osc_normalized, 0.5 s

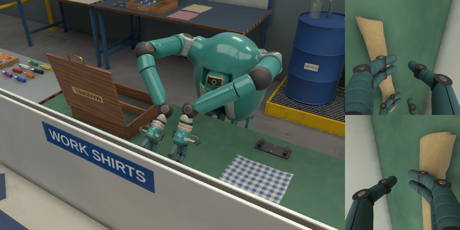R 678 -81 50, 76 -2 -65, -65 1 -76, 20, tips 0 -19 145, 12 18 147, -12 19 147. L 654 64 71, 56 -1 -83, 83 -2 56, 21, tips 0 19 146, 12 -19 146, -12 -19 147. Base. Camera 1494 609 983, -70 -45 -56, -54 84 -2

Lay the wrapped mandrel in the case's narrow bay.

[0.010, 0.001, 0.000, 0.000, 0.000, 0.000, 0.58, 0.000, 0.000, 0.000, 0.000, 0.000, 0.000, 0.000, -0.006, -0.004, -0.026, -0.030, -0.001, 0.016, 0.698, 0.007, 0.67, 0.000, 0.000, 0.000, 0.000, 0.000, 0.000, 0.000, 0.000, 0.000, 0.000, 0.000, 0.000]
